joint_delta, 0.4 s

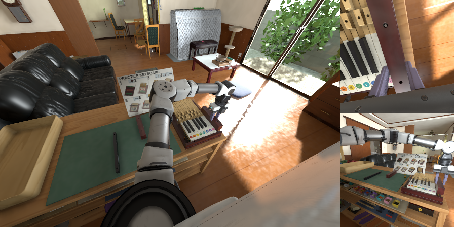R joints 16 100 106 78 77 77 -91, 603 -482 107, 0 0 -100, 0 -100 0, 34. Torso joints 628. Base. Camera 245 -30 661, 65 -25 -72, -37 -93 0

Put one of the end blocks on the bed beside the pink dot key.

R501493506500507492498466 B500500500
